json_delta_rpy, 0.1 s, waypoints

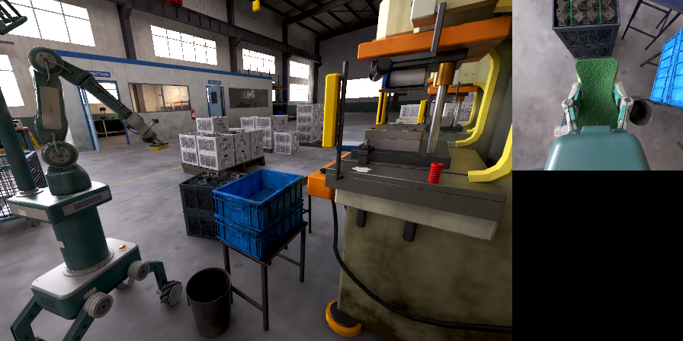R 417 -166 980, 70 0 -72, 0 -100 1, 43. Base. Camera -554 -1110 1174, 90 33 -29, 33 -94 -4

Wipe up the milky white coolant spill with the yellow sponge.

{"arm": {"position": {"x": 0.3, "y": 0.4, "z": 0.2}, "rotation": {"roll": 0.2, "pitch": 0.4, "yaw": -0.8}, "grip": 0.58}, "base": {"forward": -79.1, "left": -77.9, "turn_left": 0.2}}
